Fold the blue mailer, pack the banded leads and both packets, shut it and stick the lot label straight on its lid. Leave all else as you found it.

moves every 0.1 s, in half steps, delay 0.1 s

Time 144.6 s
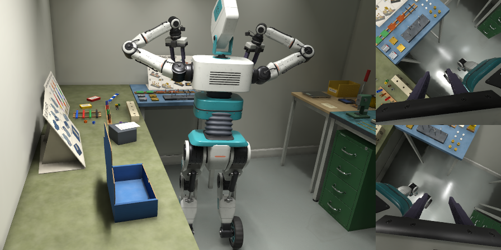C521 R598608774482597518580504559070e678572740 L489606761515597521593494463055e421581724

B541503565
B544503569
R498500501 B547503573
B549503577
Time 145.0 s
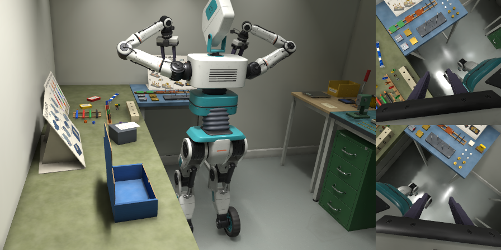C521 R577608800479597514567504574070e663572781 L473606765510597524598494483055e414581715

B550504579
B551504579
B551504579
L499500498 B550504579
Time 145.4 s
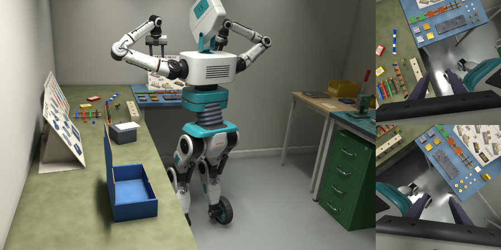C521 R546608825476597508546504588070e634572827 L454606766504597525600494507055e409581703

B549503577
B547503574
B545503569
B541503564
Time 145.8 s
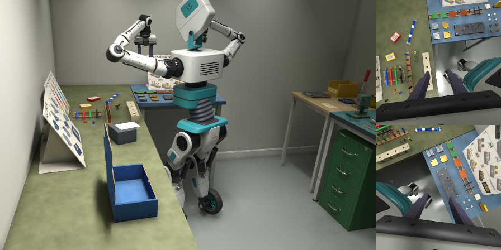C521 R511608841475597502524504597070e596572864 L435606762498597526595494531055e406581690

B537502559
B534502553
L500500500 B529501546
B524501538
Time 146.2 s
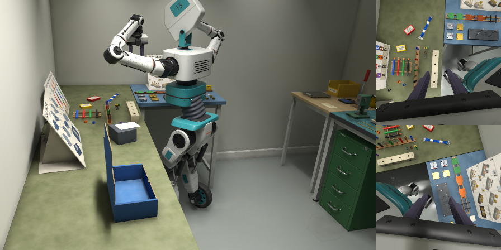C521 R483608847475597498507504600070e560572886 L422606756493597525588494547055e406581680

L503500501 B519500530
B514500521
R503500501 B508500512
hold
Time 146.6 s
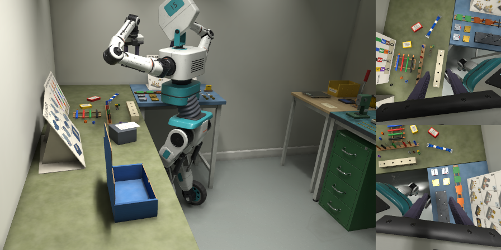C521 R469608848475597496499504600070e540572895 L416607752492597524584494554055e407581675

hold
hold
hold
L498500501
